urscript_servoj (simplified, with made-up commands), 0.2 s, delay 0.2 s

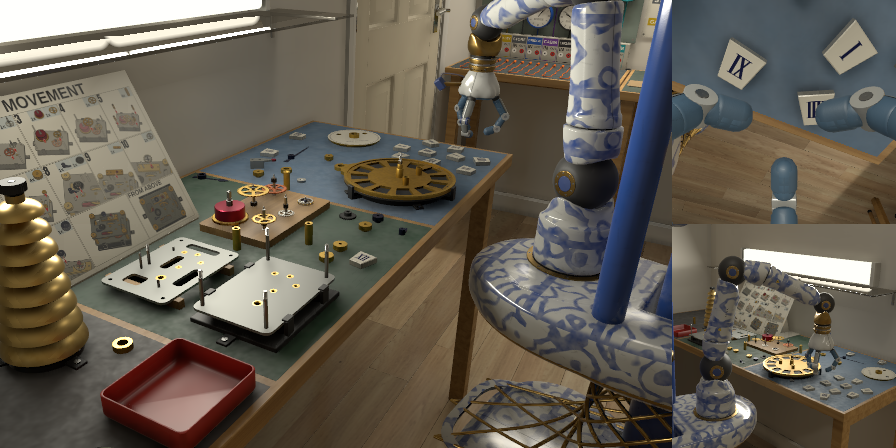R joints 23 3 -7 111 1 65 55, 379 -184 863, 1 0 -100, 7 -100 0, 43, tips 0 -29 132, 25 15 132, -25 15 132. Torso joints 320. Base. Camera -250 1124 1269, 56 -71 -41, -78 -63 2
servoj([0.3985, 0.0580, -0.1296, 1.9369, 0.0099, 1.1405, 0.9644])
rq_move(179)
set_thumb([0.000, -0.029, 0.132])
set_index([0.025, 0.015, 0.132])
set_middle([-0.025, 0.015, 0.132])
set_torso([0.320])
set_base([0.000, 0.000, 0.0000])

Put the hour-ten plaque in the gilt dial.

servoj([0.3995, 0.0564, -0.1303, 1.9384, 0.0109, 1.1399, 0.9622])
rq_move(178)
set_base([0.066, -0.026, 0.1164])
